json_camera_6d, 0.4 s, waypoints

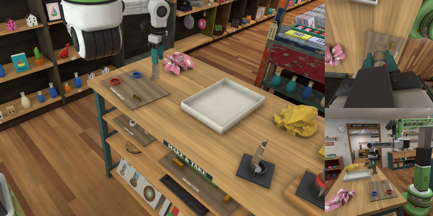R -23 -229 1182, -4 79 61, -48 52 -71, 38. Base. Camera 757, 4 -79 -61
{"arm": {"position": [-0.023, -0.229, 1.182], "rotation": [0.878, 0.321, -0.356, -0.478, 0.522, -0.707], "gripper": 0.038}, "base": [0.000, 0.000, 0.000]}

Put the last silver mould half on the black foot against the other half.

{"arm": {"position": [0.091, -0.165, 1.100], "rotation": [0.878, 0.318, -0.358, -0.477, 0.521, -0.708], "gripper": 0.031}, "base": [0.000, 0.000, 0.000]}
